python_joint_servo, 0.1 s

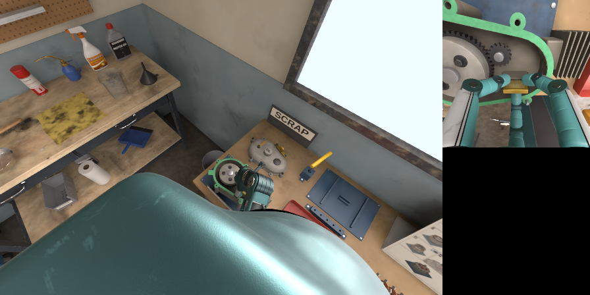R joints -25 -10 119 23 -79 146, 316 158 95, -5 -2 -100, -48 -88 4, 22, tips 0 -20 153, 17 10 153, -16 9 152. Torso joints 805. Base. Camera 77 49 864, 36 37 -86, 72 -69 0
arm.servo_j([-0.436, -0.170, 2.070, 0.403, -1.371, 2.552])
arm.gripper.move(0.022)
arm.move_thumb(0.000, -0.020, 0.153)
arm.move_index(0.017, 0.010, 0.153)
arm.move_middle(-0.016, 0.009, 0.152)
torso.move(0.805)
base.move(0.000, 0.000, 0.000)

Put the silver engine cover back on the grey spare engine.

arm.gripper.move(0.021)
arm.move_thumb(0.000, -0.019, 0.153)
arm.move_index(0.016, 0.010, 0.153)
arm.move_middle(-0.016, 0.010, 0.152)
